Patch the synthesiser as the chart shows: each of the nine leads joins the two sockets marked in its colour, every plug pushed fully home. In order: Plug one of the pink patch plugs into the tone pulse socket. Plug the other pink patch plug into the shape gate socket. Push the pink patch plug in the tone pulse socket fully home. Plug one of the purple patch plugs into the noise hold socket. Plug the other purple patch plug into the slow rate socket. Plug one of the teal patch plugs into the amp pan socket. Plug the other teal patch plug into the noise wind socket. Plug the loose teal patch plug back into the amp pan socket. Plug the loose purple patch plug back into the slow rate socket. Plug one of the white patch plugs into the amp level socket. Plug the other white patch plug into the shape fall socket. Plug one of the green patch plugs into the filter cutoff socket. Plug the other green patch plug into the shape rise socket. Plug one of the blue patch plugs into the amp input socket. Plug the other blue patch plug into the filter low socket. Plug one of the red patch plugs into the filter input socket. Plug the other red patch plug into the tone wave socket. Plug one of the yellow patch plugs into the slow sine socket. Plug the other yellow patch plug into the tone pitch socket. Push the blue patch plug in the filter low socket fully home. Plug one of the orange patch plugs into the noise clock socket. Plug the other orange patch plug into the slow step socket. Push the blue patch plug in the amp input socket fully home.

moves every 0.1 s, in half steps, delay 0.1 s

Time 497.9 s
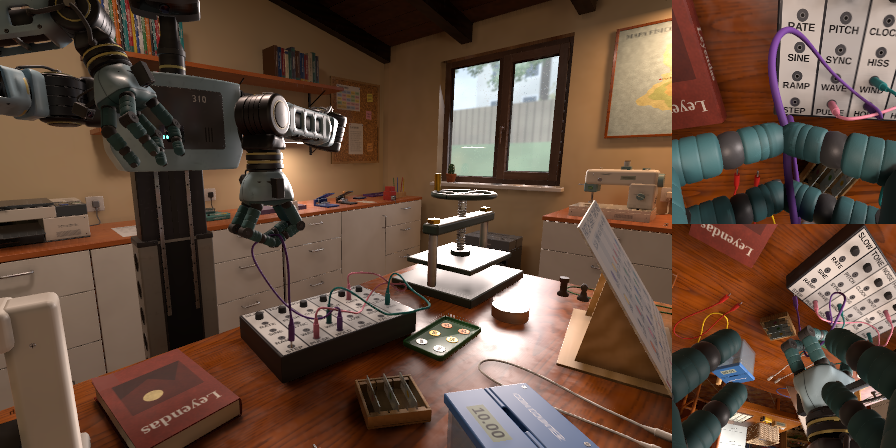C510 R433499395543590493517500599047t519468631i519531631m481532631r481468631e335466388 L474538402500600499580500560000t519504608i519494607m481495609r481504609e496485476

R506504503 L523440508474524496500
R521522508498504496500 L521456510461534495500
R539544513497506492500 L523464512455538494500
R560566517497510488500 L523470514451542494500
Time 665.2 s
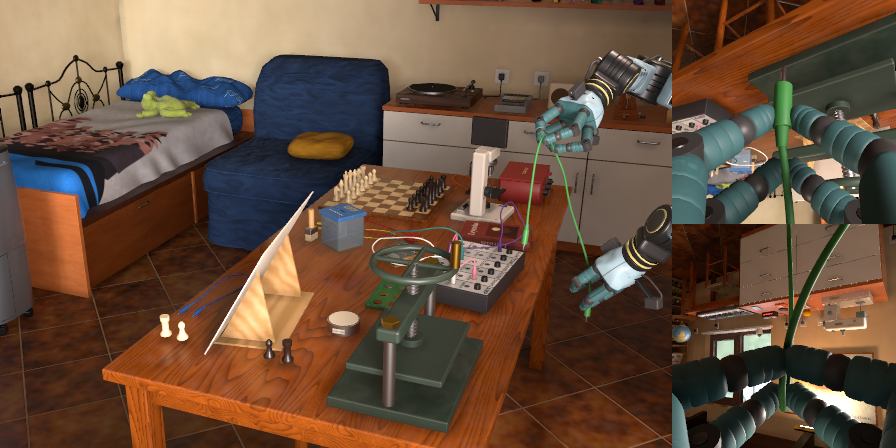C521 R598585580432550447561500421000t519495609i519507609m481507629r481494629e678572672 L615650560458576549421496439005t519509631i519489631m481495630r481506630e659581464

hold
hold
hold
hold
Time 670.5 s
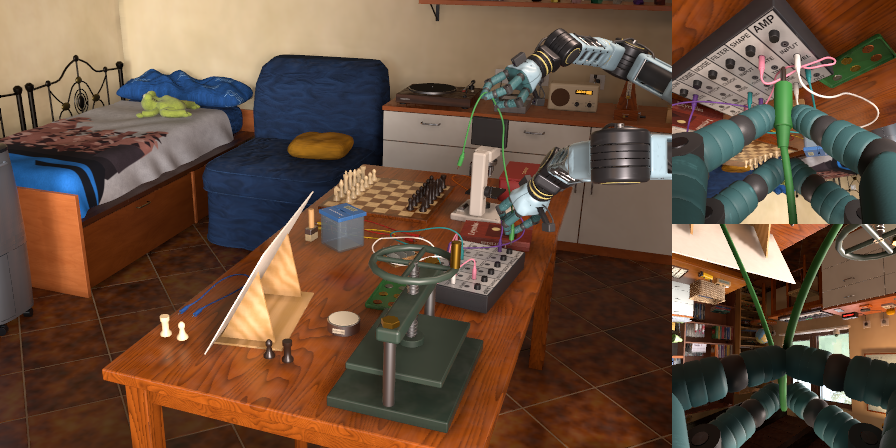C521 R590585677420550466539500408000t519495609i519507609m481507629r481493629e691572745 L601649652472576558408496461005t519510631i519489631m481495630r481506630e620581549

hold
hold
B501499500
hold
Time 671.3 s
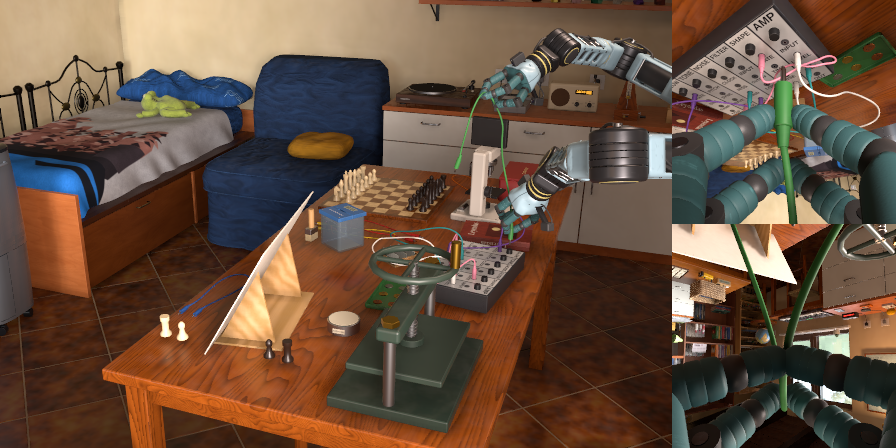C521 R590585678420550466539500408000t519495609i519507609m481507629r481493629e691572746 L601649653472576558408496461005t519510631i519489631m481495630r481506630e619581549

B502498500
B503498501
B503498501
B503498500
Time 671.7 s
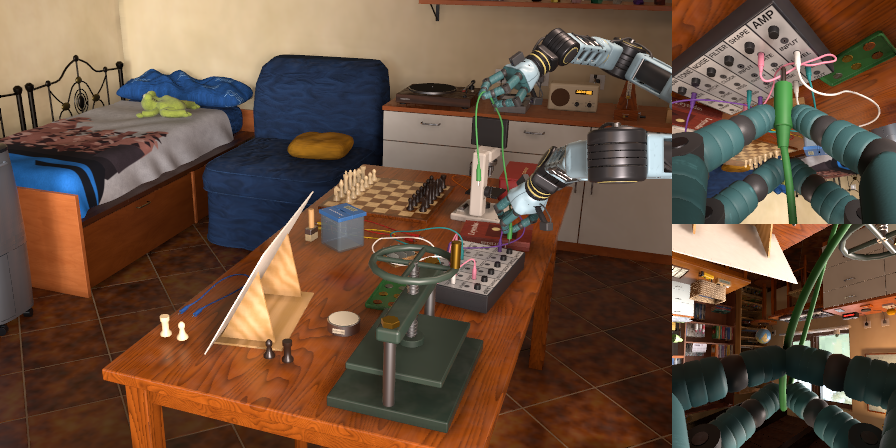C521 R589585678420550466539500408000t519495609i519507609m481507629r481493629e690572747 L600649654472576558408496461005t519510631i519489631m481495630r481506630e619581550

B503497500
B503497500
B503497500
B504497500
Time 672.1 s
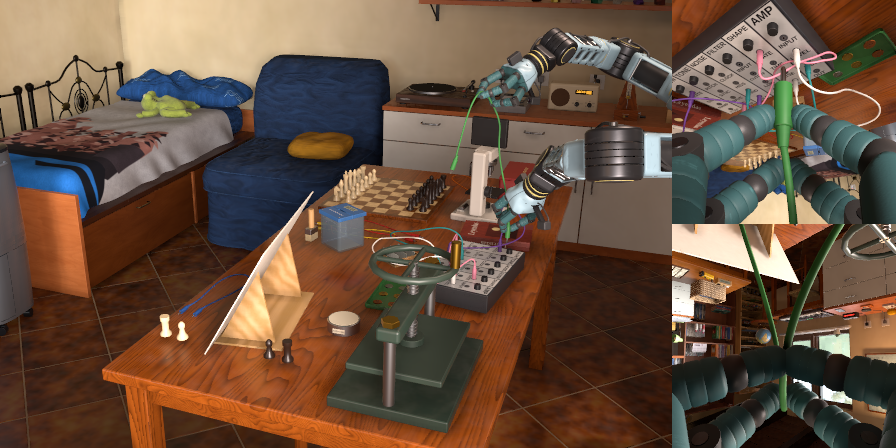C521 R588585680420550466539500408000t519495609i519507609m481507629r481493629e689572748 L600649655472576558408496461005t519510631i519489631m481495630r481506630e618581552

B504497500
B504497500
B504497500
B504497500
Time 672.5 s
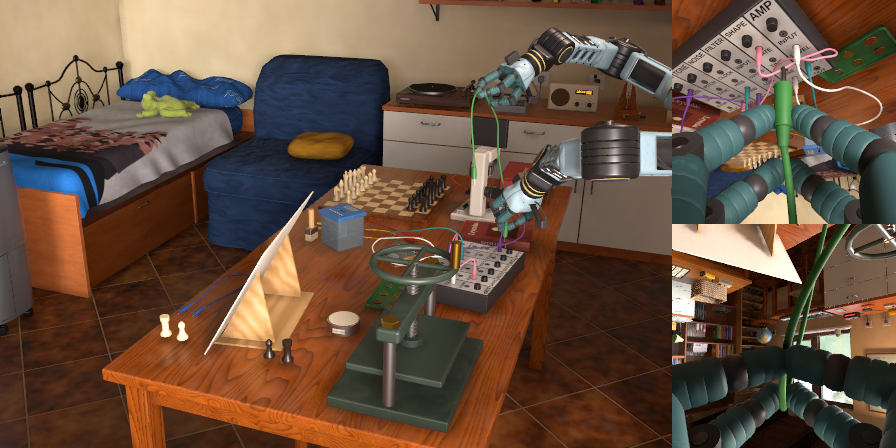C521 R587585682420550466539500408000t519495609i519507609m481507629r481493629e688572750 L599649657472576558408496461005t519510631i519489631m481495630r481506630e617581554

B504497500
B504497500
B504496501
B504496501
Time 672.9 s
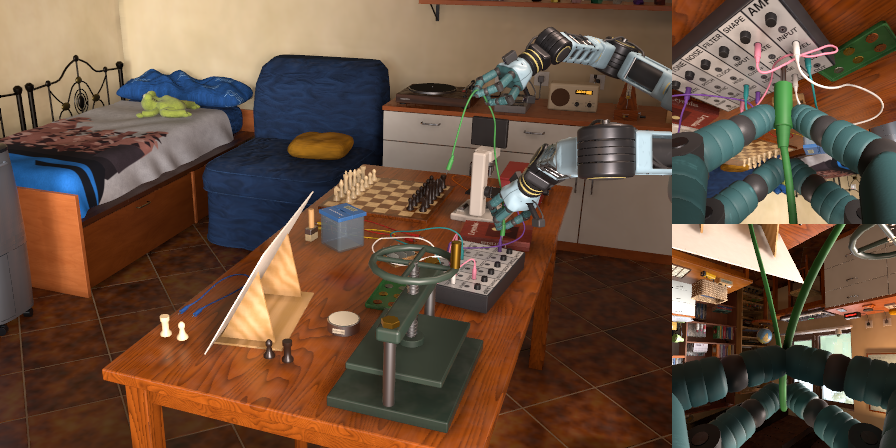C521 R586585683420550466539500408000t519495609i519507609m481507629r481493629e687572752 L598649659472576558408496461005t519510631i519489631m481495630r481506630e616581555

B505496500
B505497500
B504497500
B504497500
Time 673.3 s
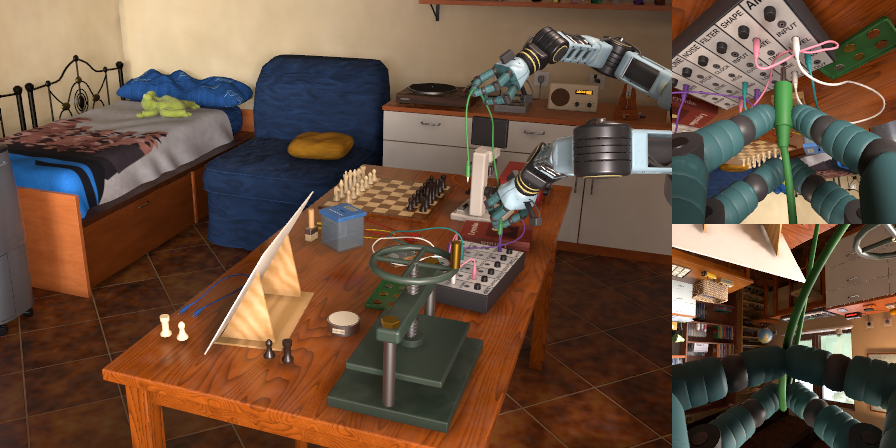C521 R585585686420550466539500408000t519495609i519507609m481507629r481493629e685572754 L596649661472576558408496461005t519510631i519489631m481495630r481506630e615581557

B504496500
B504496500
B504497500
B504497500
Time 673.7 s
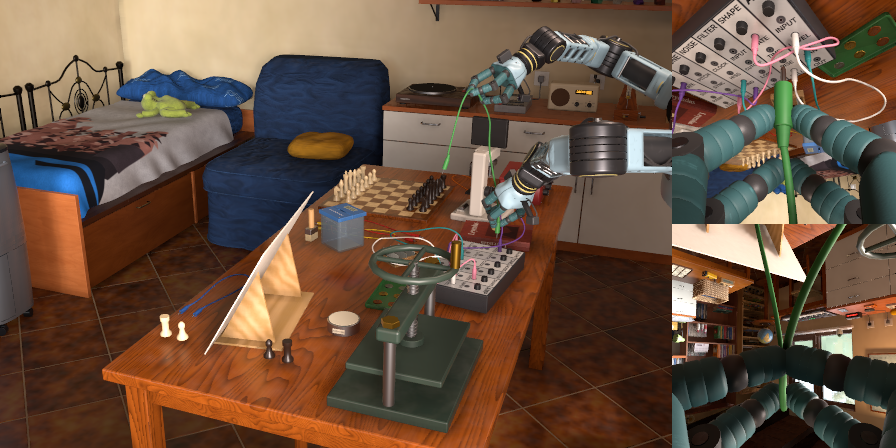C521 R584585687420550466539500408000t519495609i519507609m481507629r481493629e685572756 L595649663472576558408496461005t519510631i519489631m481495630r481506630e614581559

B504497501
B504497501
B503498500
B503498500
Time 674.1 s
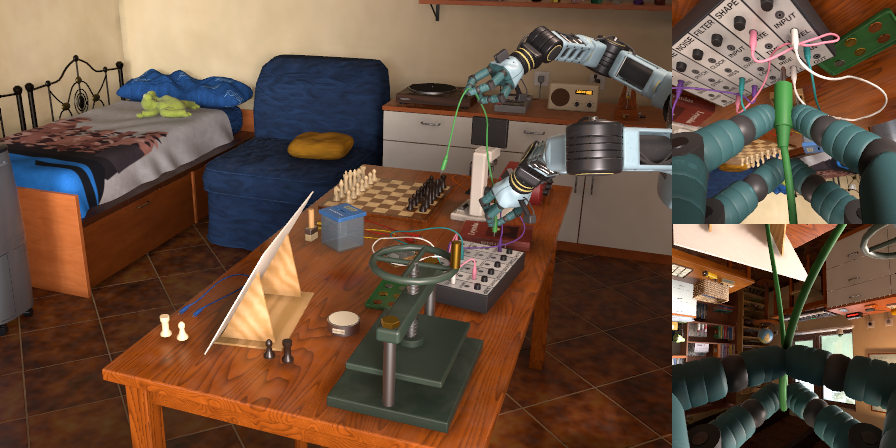C521 R583585689420550466539500408000t519495609i519507609m481507629r481493629e683572758 L594649665472576558408496460005t519510631i519489631m481495630r481506630e613581561

B503498500
B503497500
B502498500
B502498500
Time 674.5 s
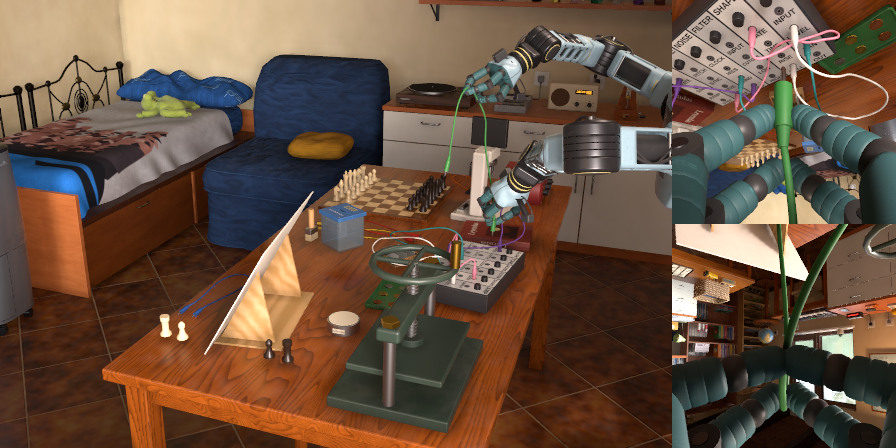C521 R582585690420550466539500408000t519495609i519507609m481507629r481493629e682572759 L593649666472576558408496461005t519510631i519489631m481495630r481506630e612581562

B502498500
hold
B501499500
B502499500
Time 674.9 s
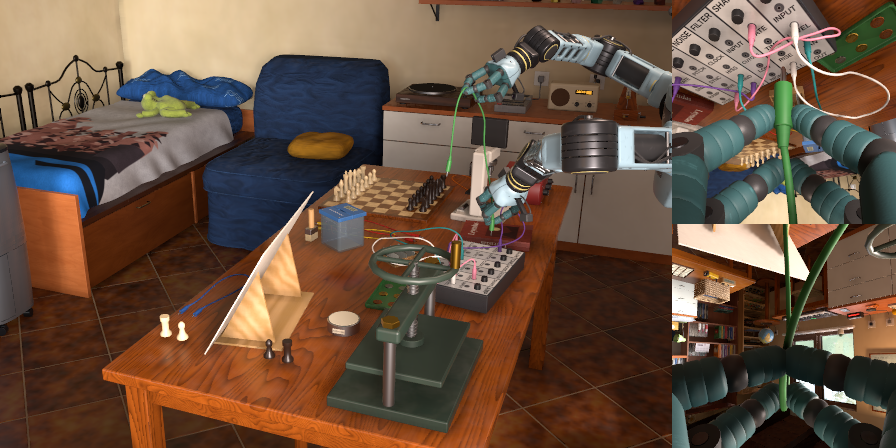C521 R582585691420550466539500408000t519495609i519507609m481507629r481493629e682572760 L593649667472576558408496460005t519510631i519489631m481495630r481506630e612581563

hold
hold
hold
B506495500
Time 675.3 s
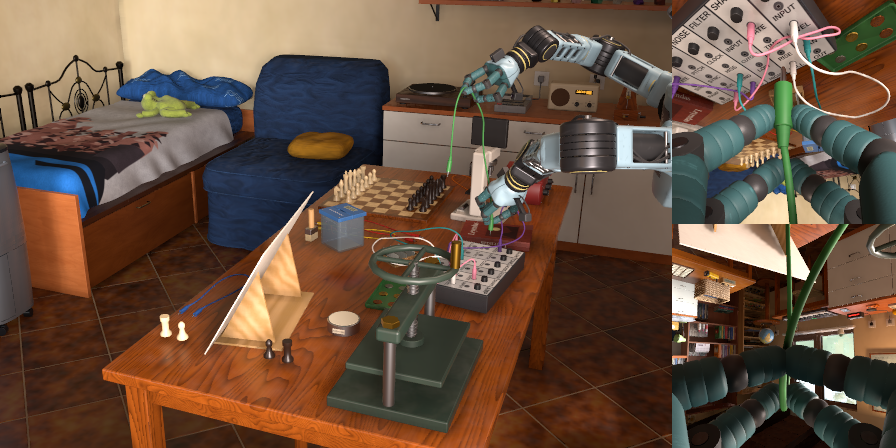C521 R581585692420550466539500408000t519495609i519507609m481507629r481493629e682572760 L592649668472576558408496460005t519510631i519489631m481495630r481506630e611581564

B517486501
B529477502
B536471502
B537470501
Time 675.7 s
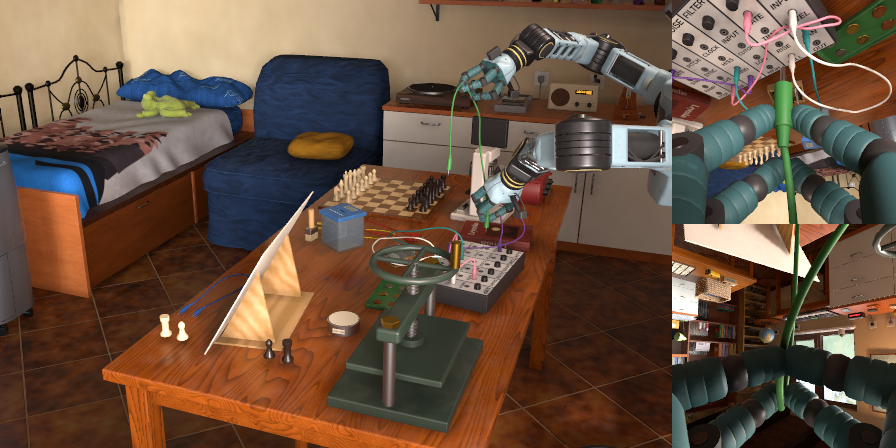C521 R578584697420550466540501408000t519495609i519507609m481507629r481493629e677572767 L589649673471576558408496460005t519510631i519489631m481495630r481506630e607581571

B532474501
B521483501
hold
hold
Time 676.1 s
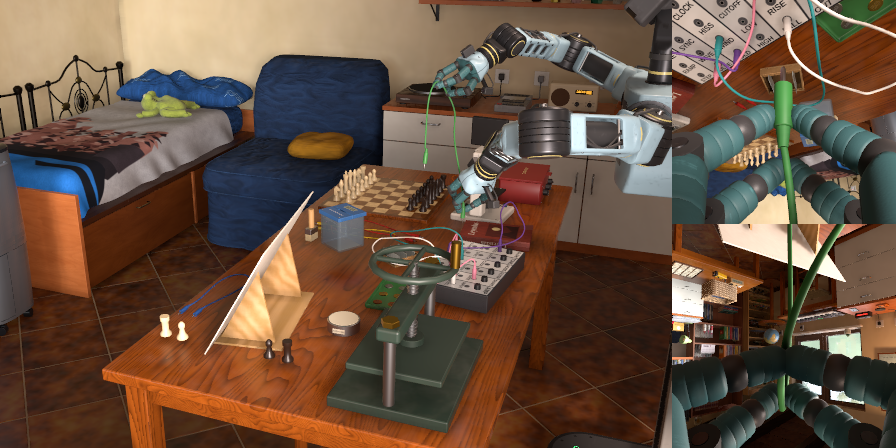C521 R567586716421550465540499408000t519495609i519507609m481507629r481493629e669572782 L579650691471577557408496460005t519510631i519489631m481495630r481506630e600581585

hold
hold
hold
hold
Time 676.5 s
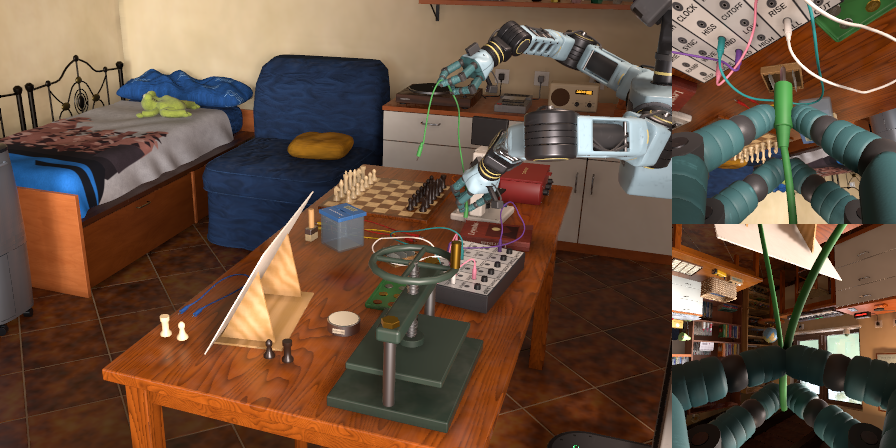C521 R570584711420550466540501408000t519495609i519507609m481507629r481493629e669572782 L581649688471576558409496460005t519510631i519489631m481495630r481506630e600581585

hold
hold
hold
hold
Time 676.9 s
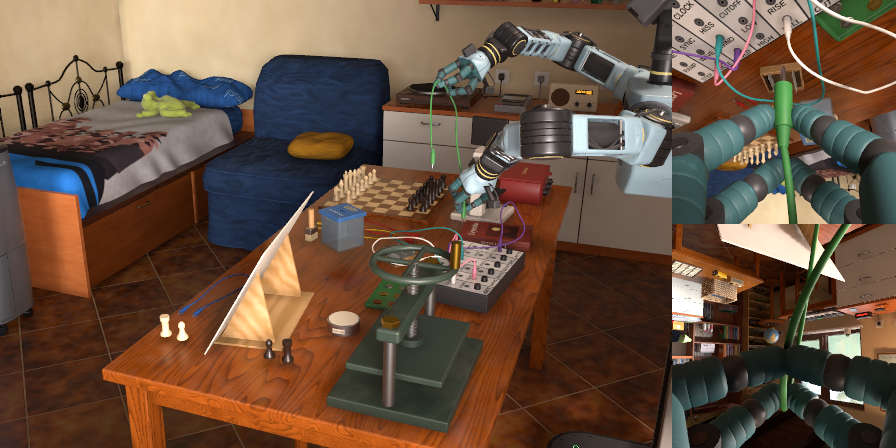C521 R568585713421550465540500408000t519495609i519507609m481507629r481493629e668572782 L580649689471576558408496460005t519510631i519489631m481495630r481506630e599581585

hold
hold
hold
hold
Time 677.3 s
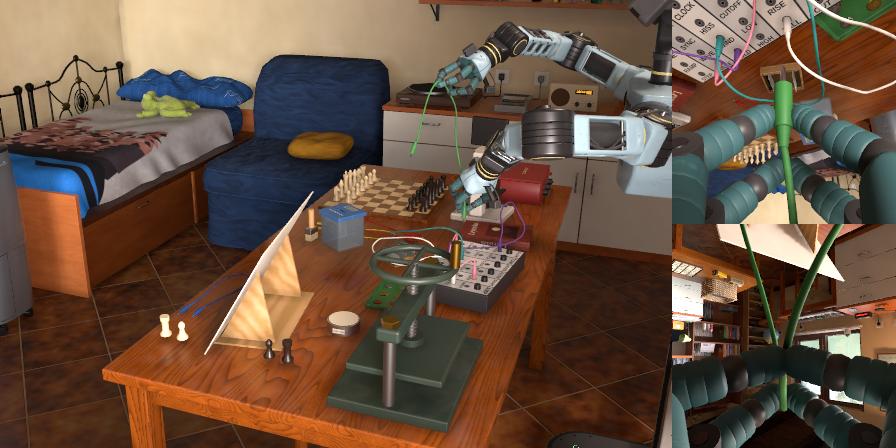C521 R568585713421550465540500408000t519495609i519507609m481507629r481493629e668572782 L580649689471576558408496460005t519510631i519489631m481495630r481506630e600581585

hold
hold
hold
hold
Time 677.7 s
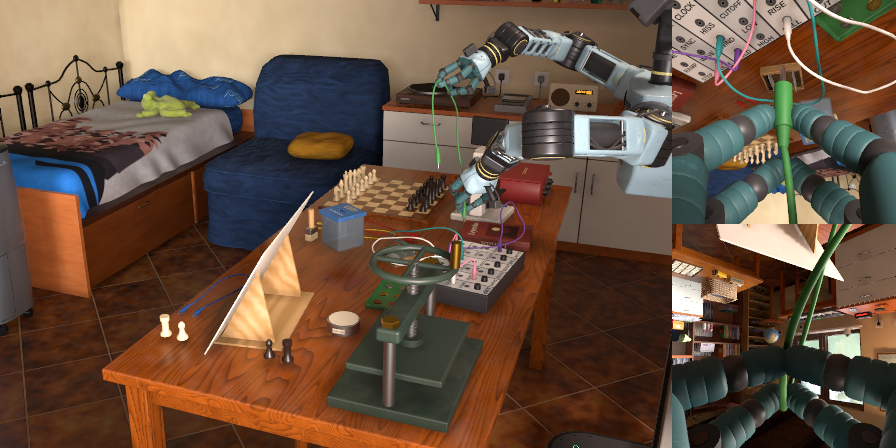C521 R569585713421550465540500408000t519495609i519507609m481507629r481493629e668572782 L580649689471576558408496460005t519510631i519489631m481495630r481506630e600581585

hold
hold
hold
Lt500490496i500515493
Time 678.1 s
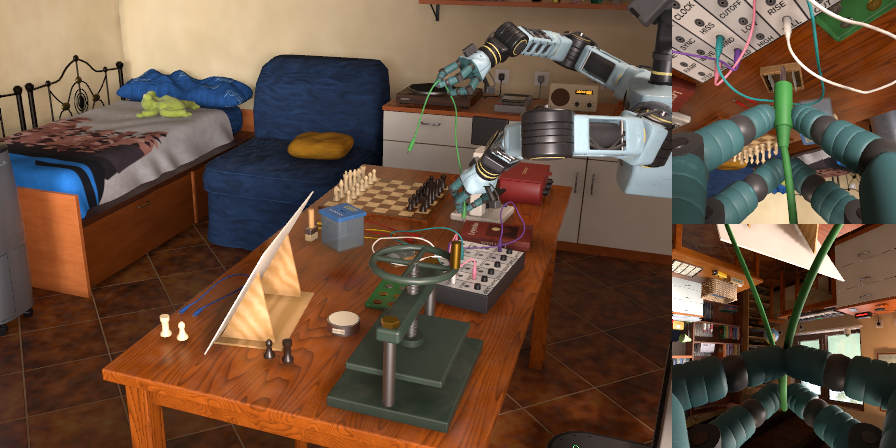C521 R568585713421550465540500408000t519495609i519507609m481507629r481493629e668572782 L580649689471576558408496460005t519510631i519489631m481495630r481506630e599581585

hold
R511504500 L507506511
R537520497 L517526541503498499500
R567536493 L528546573506498496500
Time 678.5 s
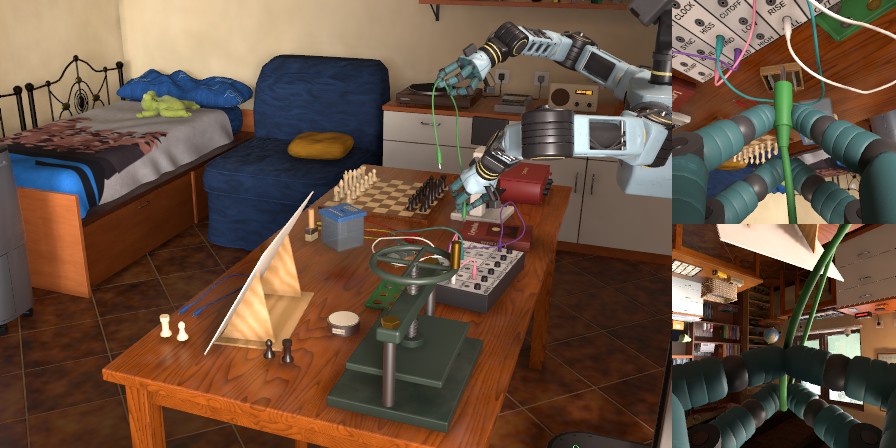C521 R569585713421550465540500408000t519495609i519507609m481507629r481493629e669572782 L580650689471576558408496460005t519510631i519488631m481495630r481506630e599581586

R586548494 L539560596507498494500m500511494
R590552493 L543564602508498495500t500488495i500518492m500514493r500486493
R584556493 L541568595508498497500t500487494i500520490m500516491r500484491e480588588
R569564492 L535572577508498497500t500485493i500522488m500518489r500482489e493604564
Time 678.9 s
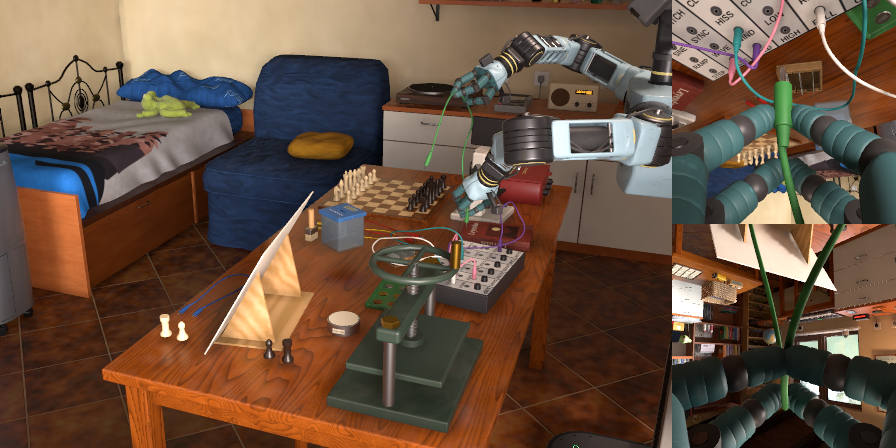C521 R580592712420549466540500408000t519495609i519507609m481507629r481493629e676575787 L585659703473576559409499459005t519510631i519488631m481495630r481506630e593588599

R546576492 L522580549t500484492i500525487m500520488r500480488e507612539
R524584494 L512588524m500521488r500480488e514602518
R510590495 L504592506e521594506
R505590498 L503592499e525584501
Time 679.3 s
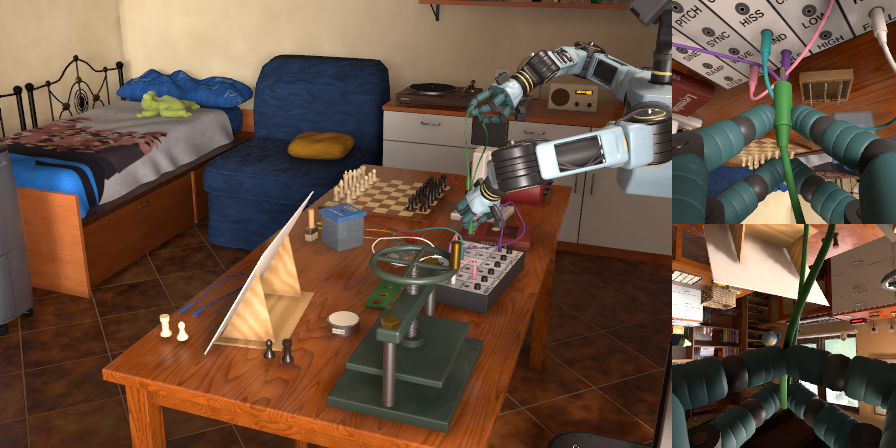C521 R589604711420550465540500408000t519495609i519507609m481507629r481493629e680580790 L589671713474575561409502458004t519509631i519489631m481495630r481506630e593605608

R503582497 L504584495e526574499
R503568499 L504570495e527564497
R503550497 L504552495e520546499
R503532499 L504534495
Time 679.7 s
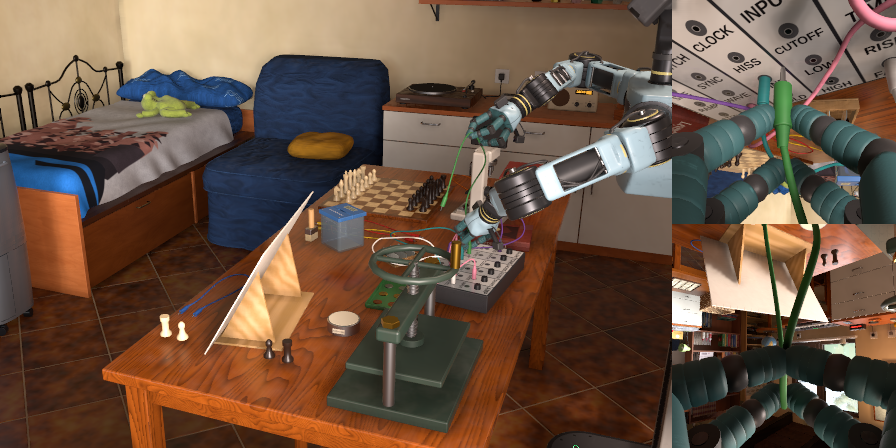C521 R590618711421550465540500408000t519495609i519507609m481507629r481493629e680587791 L589686713473574561409502458004t519509631i519489631m481495630r481506630e597618608

R503518499 Lt500487494i500521490m500516491r500484491
L501506496t500492497i500514494m500510495r500491495
Li500512495m500508496r500492496
Lt500492497
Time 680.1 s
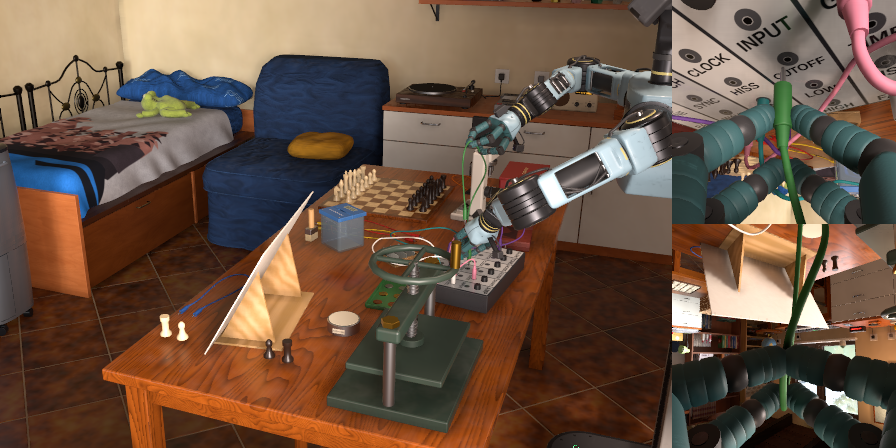C521 R590622711421550465540500408000t519495609i519507609m481507629r481493629e680589791 L589690713473574562409502458005t519510631i519488631m481495630r481506630e599622608

hold
hold
hold
hold
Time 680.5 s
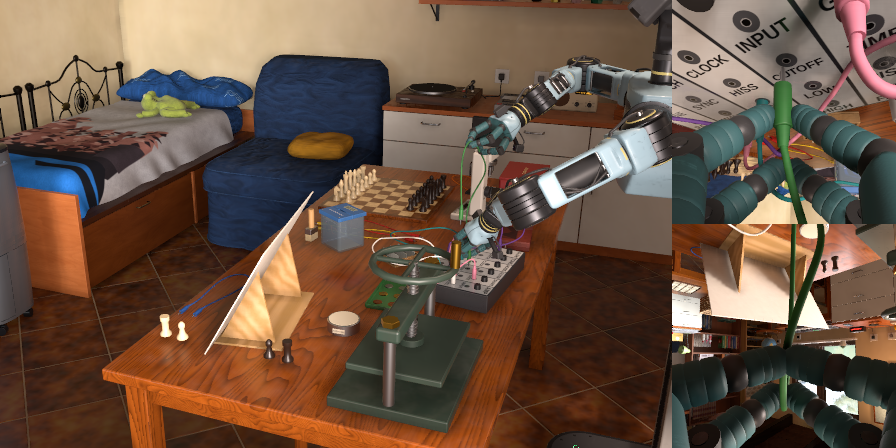C521 R590622711421550465540500408000t519495609i519507609m481507629r481493629e680589791 L589690713473574562409502458005t519510631i519488631m481495630r481506630e599622608

hold
hold
hold
hold
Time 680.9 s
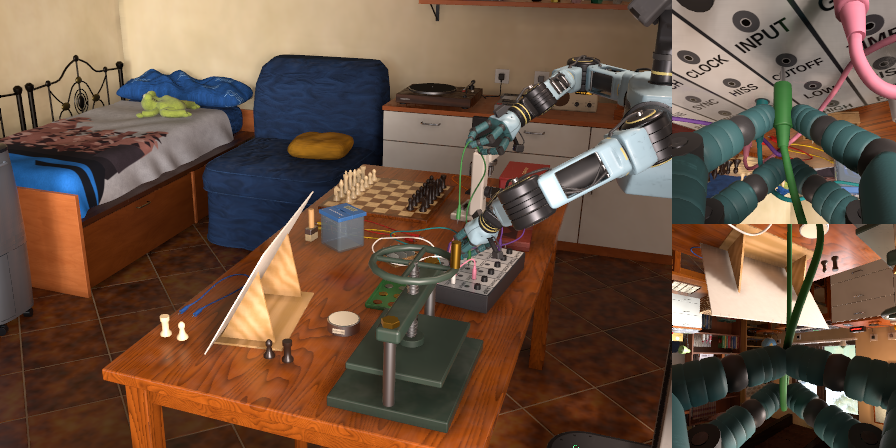C521 R590622711421550465540500408000t519495609i519507609m481507629r481493629e680589791 L589690713473574562409502458005t519510631i519488631m481495630r481506630e599622608

hold
hold
hold
hold
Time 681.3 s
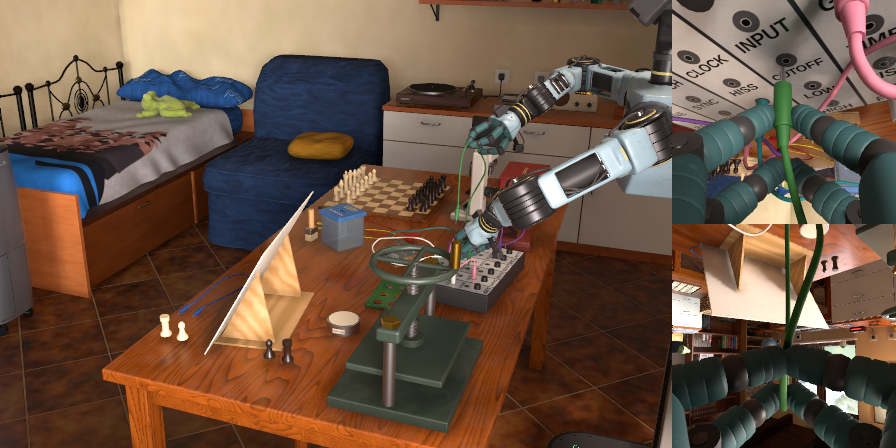C521 R590622711421550465540500408000t519495609i519507609m481507629r481493629e680589791 L589690713473574562409502458005t519510631i519488631m481495630r481506630e599622608

hold
hold
hold
hold
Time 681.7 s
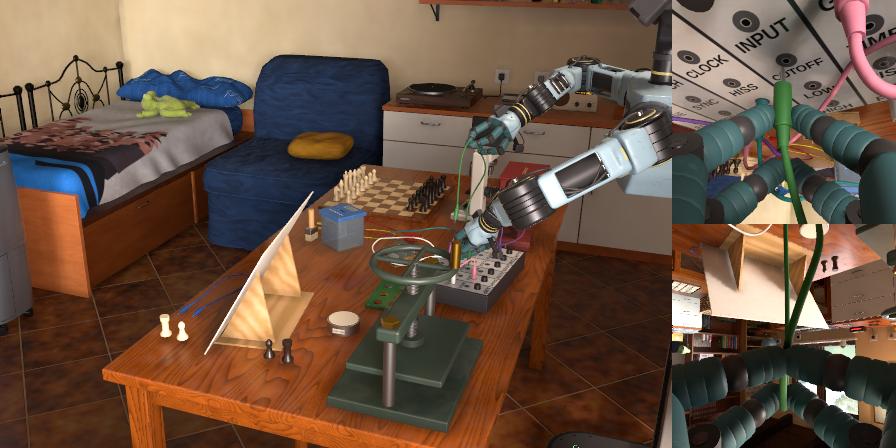C521 R590622711421550465540500408000t519495609i519507609m481507629r481493629e680589791 L589690713473574562409502458005t519510631i519488631m481495630r481506630e599622608

hold
R503500499 L500502500497504503500
R503502499 L499504502492506505500
R503504499 L499506504492506503500
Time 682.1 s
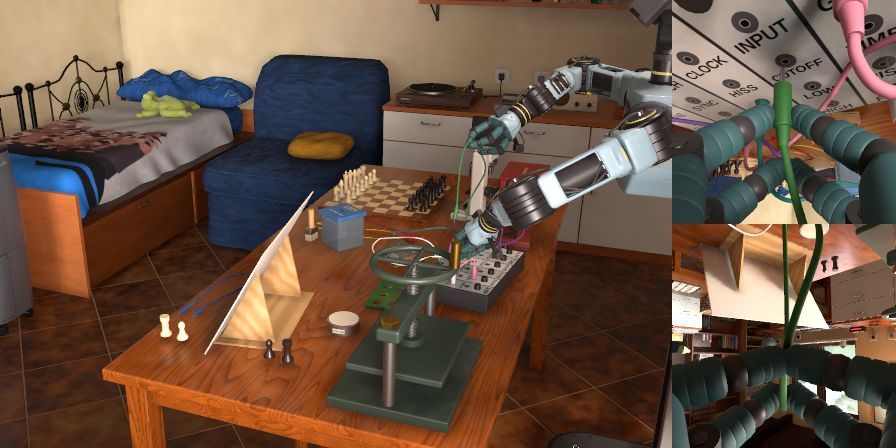C521 R590622711421550465540500408000t519495609i519507609m481507629r481493629e680589791 L589691713473575561409501459005t519510631i519488631m481495630r481506630e599622608

R503506499 L501506503495504502500
R501508498 L502506501
R501510496 L503510499
R501512496 L501512498
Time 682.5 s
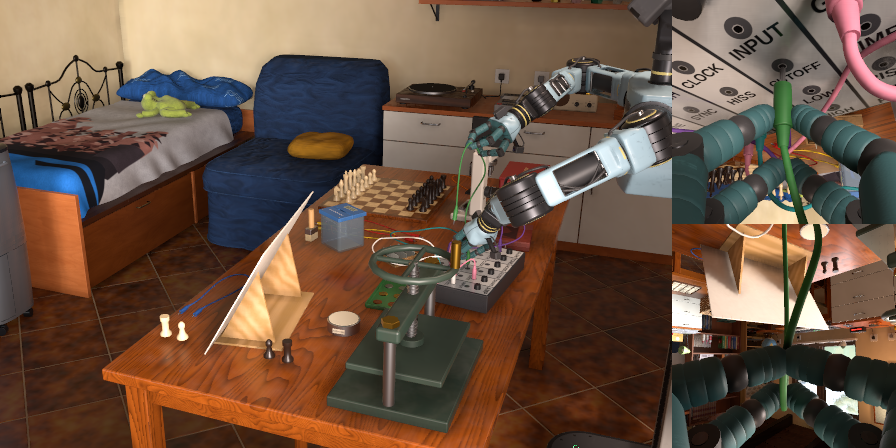C521 R590624711421550465540500408000t519495609i519507609m481507629r481493629e680590791 L589692714474576559408499461005t519510631i519488631m481495630r481506630e598621610

R503512497 L501512498
R503508499
Lt500490496i500515494m500511495r500489495
Lt500489495i500517492m500513493r500486493
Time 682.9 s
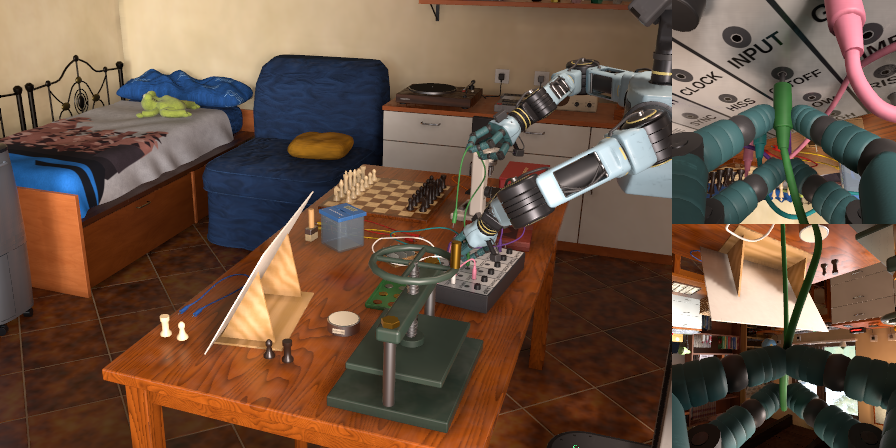C521 R590626711421550465540500408000t519495609i519507609m481507629r481493629e680591791 L589693714474576560408499461005t518510631i519488631m481495630r481506630e599622610

Lt500487494i500519491m500515492r500484492
Lt500486493i500522489m500518490r500482490
Lt500484493i500524488m500520489r500480489
R501500498 Lt500477487i500534478m500530479r500470479
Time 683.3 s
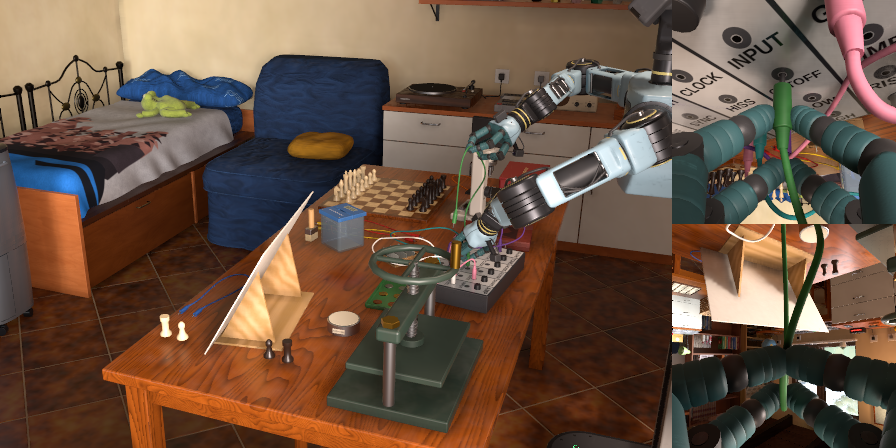C521 R590626711421550465540500408000t519495609i519507609m481507629r481493629e680591791 L589693714474576559408499461004t518509631i519489631m481495630r481506630e599622610

L501504498t501473483i500539471m500535472r500465472
R501504498 L501506498i500540470r500465472
R501506498 L501510498
R501508498 L501512498t500474484
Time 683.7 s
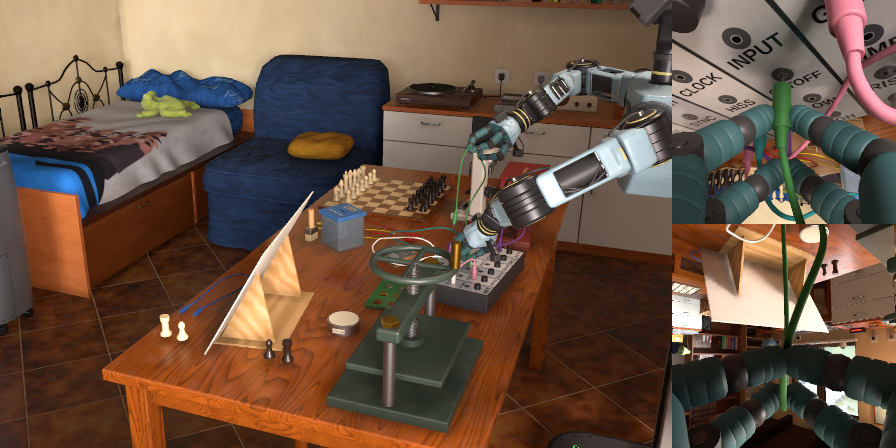C521 R590626711421550465540500408000t519495609i519507609m481507629r481493629e679591791 L589694714474576559408499461003t519508630i519489631m481496630r481505630e599622610

R503506499 L501514498
R503504499 L501518496
L501520496
L500522496
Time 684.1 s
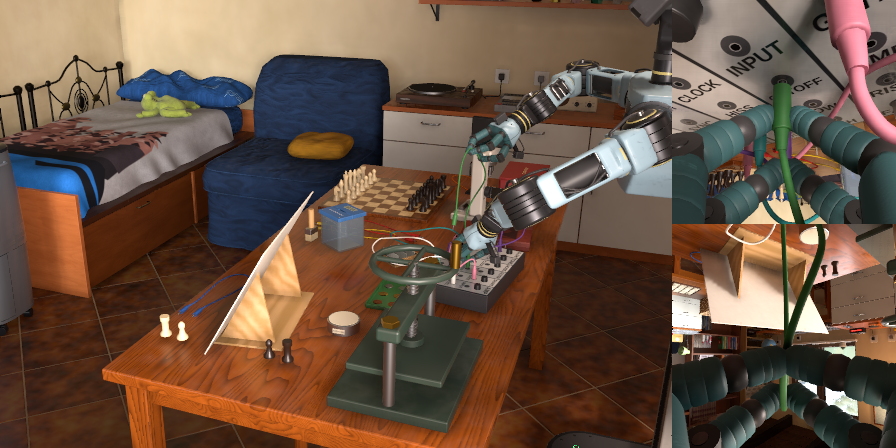C521 R590627711421550465540500408000t519495609i519507609m481507629r481493629e679592791 L589695714474576560408499461003t518508630i519489631m481496630r481505630e599623611

L499518497
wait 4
R499500497
hold
R499500497
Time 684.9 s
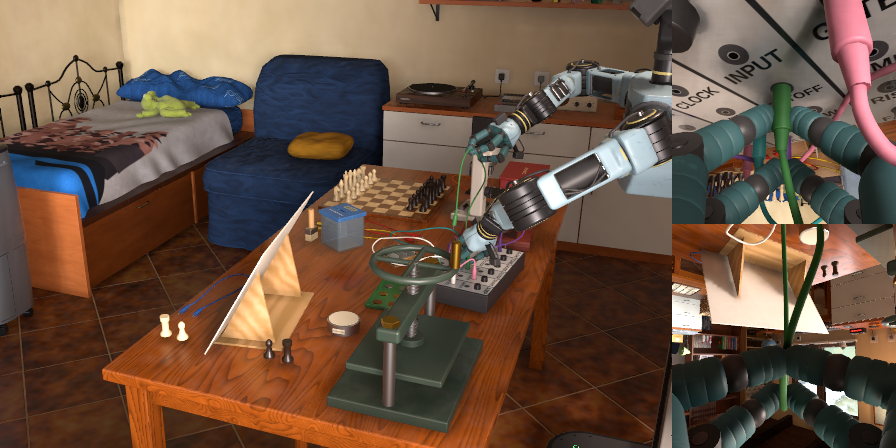C521 R590627711421550465540500408000t519495609i519507609m481507629r481493629e679592791 L589696714474576560408499461003t518508630i519489631m481496630r481505630e600624611

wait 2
L501506496e499498504
L501502496
L501498496
L501496496
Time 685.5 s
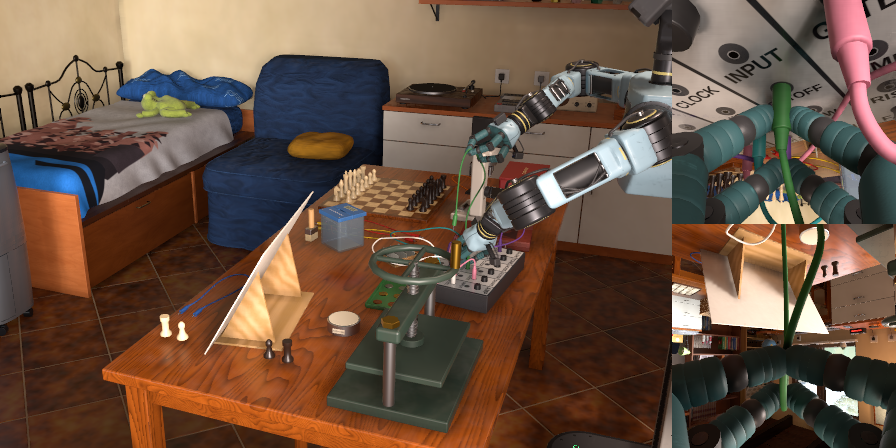C521 R590627711421550465540500408000t519495609i519507609m481507629r481493629e679592791 L589696714474576559408499461003t518508630i519489631m481496630r481505630e599623611

L501496496
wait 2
L501500498t500486493i499523488m500520488r500480488
L501502498t499500500i500500499m500499500r500499500
R501500498 L500504500t500502500i500498500m500498500r500502500
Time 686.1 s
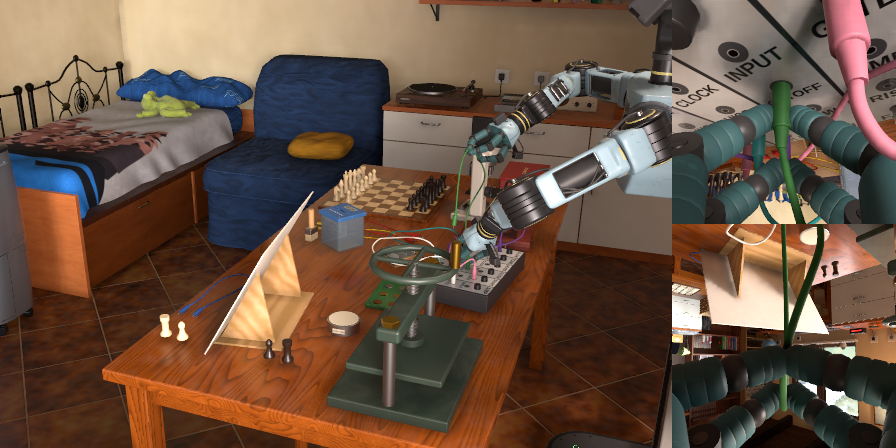C521 R590627711421550465540500408000t519495609i519507609m481507629r481493629e679592791 L589696714474576559408499461004t519508630i519488631m481496630r481505630e599623611

Lt500504500i500497500m500496500r500504500
L503498499t500511500i500491500m500488500r500511500
R500500500 L504488495t500523500i500477499m500477501r500523501
R496502505 L505466491t500519501i500483500m500479501r500521501
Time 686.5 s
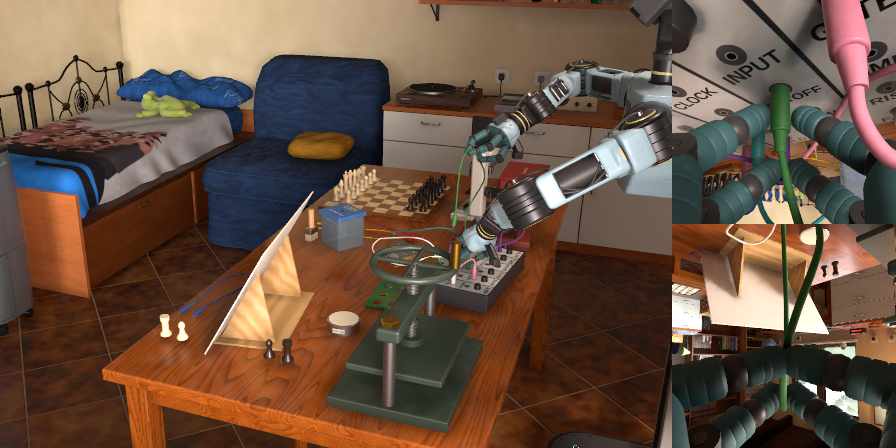C521 R589627711421550465540500408000t519495609i519507609m481507629r481493629e679592791 L588696714474576559408499461014t518514630i519484631m481490630r481510630e599623611

R488504510 L507444488t500511500i500490499m500485500e487470482
R480508518 L506424485i500498500r500507500e483458477
R476510523 L508412484e483452472
R475512527 L515412467e488452457
